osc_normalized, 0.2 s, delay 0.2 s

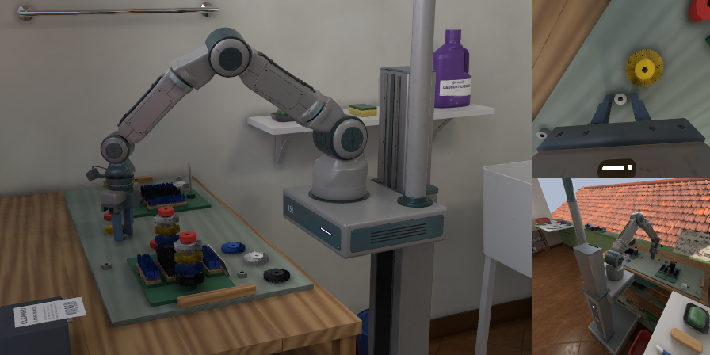R 619 -109 907, 1 -1 -100, -71 -70 1, 35. Base. Camera 896 1451 1465, -38 -89 -26, -92 40 -2

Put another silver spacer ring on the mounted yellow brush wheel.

[-0.002, -0.016, 0.128, 0.000, 0.000, 0.000, 1.00, 0.000, 0.000, 0.000]
